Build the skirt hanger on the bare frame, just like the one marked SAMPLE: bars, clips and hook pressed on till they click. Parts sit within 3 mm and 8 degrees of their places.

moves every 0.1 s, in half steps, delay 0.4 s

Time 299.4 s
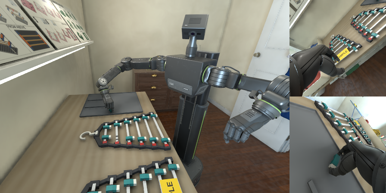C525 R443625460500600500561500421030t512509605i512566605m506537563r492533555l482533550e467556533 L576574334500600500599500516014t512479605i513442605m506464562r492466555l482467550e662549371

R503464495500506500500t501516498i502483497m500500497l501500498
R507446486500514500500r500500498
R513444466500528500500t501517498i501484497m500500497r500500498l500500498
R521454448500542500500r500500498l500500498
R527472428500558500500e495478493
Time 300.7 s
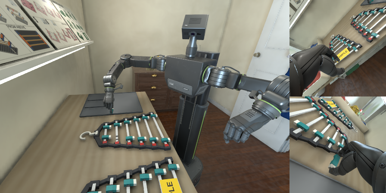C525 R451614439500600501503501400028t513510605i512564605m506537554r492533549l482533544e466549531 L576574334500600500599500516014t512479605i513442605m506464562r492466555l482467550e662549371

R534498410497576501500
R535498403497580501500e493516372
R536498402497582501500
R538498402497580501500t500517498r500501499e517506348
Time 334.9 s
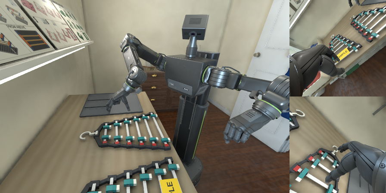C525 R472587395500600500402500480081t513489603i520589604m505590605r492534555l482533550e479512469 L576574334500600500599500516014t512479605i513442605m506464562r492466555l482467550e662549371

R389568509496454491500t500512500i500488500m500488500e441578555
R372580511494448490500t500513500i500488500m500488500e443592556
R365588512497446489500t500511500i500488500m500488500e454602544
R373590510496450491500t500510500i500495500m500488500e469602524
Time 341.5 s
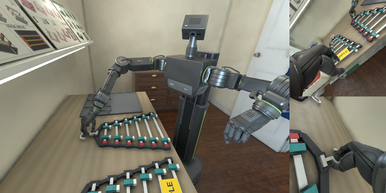C525 R429625398497600497432495427016t512525605i520554606m505553606r492533555l482533548e464548482 L576574334500600500599500516014t512479605i513442605m506464562r492466555l482467550e662549371

R519486494494500506500
R528492490493500505500
R533496484493500505500
R533500486493500505500
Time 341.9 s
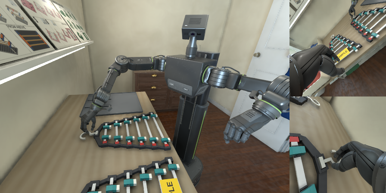C525 R429621397496600496432494427016t512525605i520554606m505553606r492534556l482533549e464546483 L576574334500600500599500516014t512479605i513442605m506464562r492466555l482467550e662549371

R526504489
R516506495496500503500
R507508499
R504508502
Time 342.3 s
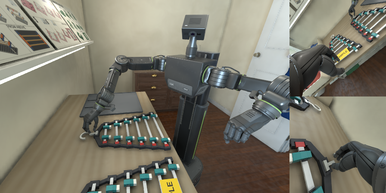C525 R434620395492599492432489427016t512525605i520554606m505553606r492534556l482533550e463546484 L576574334500600500599500516014t512479605i513442605m506464562r492466555l482467550e662549371

R501508503
R501508503
R501510503e503498490
Re502502492
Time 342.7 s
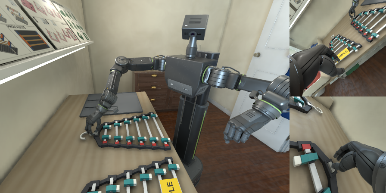C525 R436621393490599490432486428016t512525605i520554606m505553606r492534556l482533550e464548483 L576574334500600500599500516014t512479605i513442605m506464562r492466555l482467550e662549371

R498510504
Rt501499500
hold
R499508502t501498500
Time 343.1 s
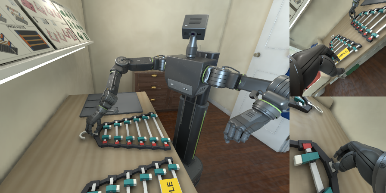C525 R436622393490599490432486428015t512526604i520554606m505553606r492534556l482533550e464548483 L577574334500600500599500516014t512479605i513442605m506464562r492466555l482467550e662549371

R499508502
hold
Rt501498501
R499510502
R501516503
R501522503t501497501
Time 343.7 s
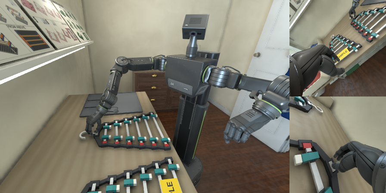C525 R436622393491599490432486428015t512526604i520554606m505553606r492534556l482533550e464548482 L577574334500600500599500516014t512479605i513442605m506464562r492466555l482467550e662549371

R499528502
R497532501
Rt502495502
R496532500t502494503
Rt503493503
Rt503492503
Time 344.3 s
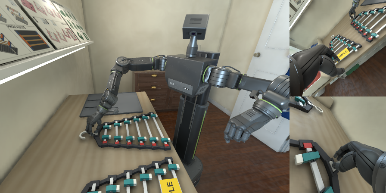C525 R437622394490599490432486428013t512527603i520554606m505553606r492534556l482533550e464549482 L577574334500600500599500516014t512479605i513442605m506464562r492466555l482467550e662549371

Rt503491503
R494526499t504490503
R494518499t504489503
R496508500
R496498500t504488503
R499490502t504489502
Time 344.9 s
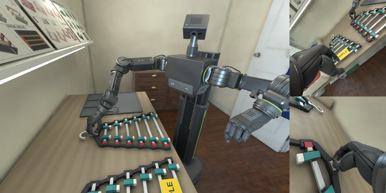C525 R437622394491599490432486428012t511529603i520554606m505553606r492534556l482533550e464549482 L577574335500600499599500516014t512479605i513442605m506464562r492466555l482467550e662549371

R501482503
R503480504e498486504
Rt498503499e501486498 Le501494498
Rt497507499
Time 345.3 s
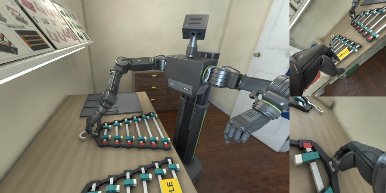C525 R436622393491599490432487428015t513526605i520554606m505553606r492534556l482533550e464549482 L576574334500600500599500516014t512479605i513442605m506464562r492466555l482467550e662549371

Rt497507498
Rt498505499
hold
hold
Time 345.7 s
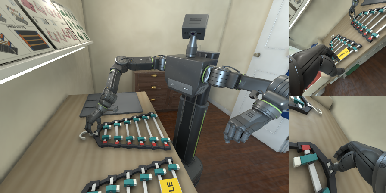C525 R436619393491599490432486428024t516517606i520554606m505553606r492534556l482533550e464547483 L577574334500600500599500516014t512479605i513442605m506464562r492466555l482467550e662548371

R502492505500498500500t500498500i500502500m500502500
R506484510t500493500i500508500m500508500
R518464521501492498500t500487500i500513500m500513500
R534444534501484498500t500483500i500517500m500517500
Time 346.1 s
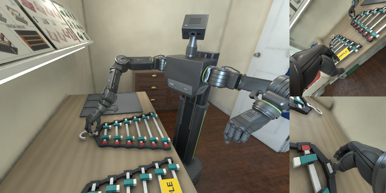C525 R436619393490599490432486428016t512525605i520554606m505553606r492534556l482533550e464546483 L576574334500600500599500516014t512479605i513442605m506464562r492466555l482467550e662548371

R555424554504474497500t500482500i500518500m500518500
R573414572505464496500t500481499i500518499m500518499e496428588
R591410589507456495500t500482498i500515499m500518499
R602414597510452494500t500487498i500511499m500513500
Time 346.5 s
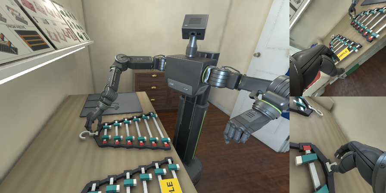C525 R438615395491599490435487426034t512516605i520563606m505563606r492534556l482533550e463544485 L576574334500600500599500516014t512479605i513442605m506464562r492466555l482467550e662548372

R607430602510448494500i500507499e512466615
R607450602510448494500
R604472598509448496500
R598486593509452496500
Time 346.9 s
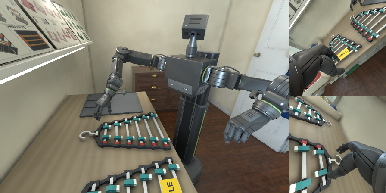C525 R451601408494599491452490413078t512494604i520585605m505585605r492534556l482533550e462533500 L576574334500600500599500516014t512479605i513442605m506464562r492466555l482467550e662548372

R585496579509460496500
R567498562508468498500
R544500541505478498500
R525500522e502516517
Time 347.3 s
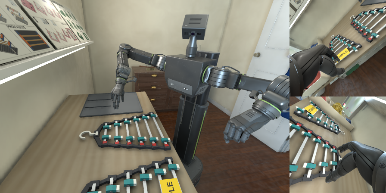C525 R470592425498600496481495402081t512490603i520589604m505590606r492534556l482533550e465529520 L576574334500600500599500516014t512479605i513442605m506464562r492466555l482467550e662548371

R512500511
hold
hold
hold
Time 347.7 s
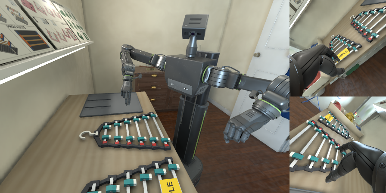C525 R481592435499600499499499400081t512490603i520589604m505590606r492534556l482533550e467530530 L576574334500600500599500516014t512479605i513442605m506464562r492466555l482467550e662548371

hold
hold
hold
hold
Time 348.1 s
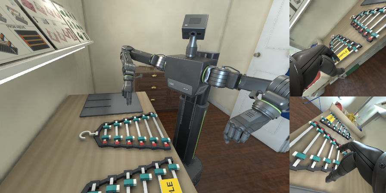C525 R481592436500600500500500400081t512490603i520589604m505590606r492534556l482533550e467532531 L576574334500600500599500516014t512479605i513442605m506464562r492466555l482467550e662548371

hold
hold
hold
hold
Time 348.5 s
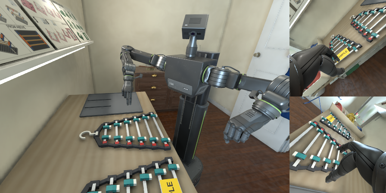C525 R481592436500600500500500400081t512490603i520589604m505590606r492534556l482533550e467532531 L576574334500600500599500516014t512479605i513442605m506464562r492466555l482467550e662548371

hold
hold
hold
hold
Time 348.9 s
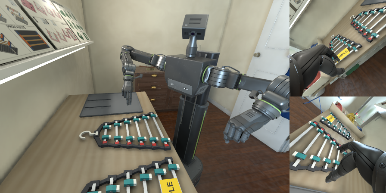C525 R481592436500600500500500400081t512490603i520589604m505590606r492534556l482533550e467532531 L576574334500600500599500516014t512479605i513442605m506464562r492466555l482467550e662548371

done
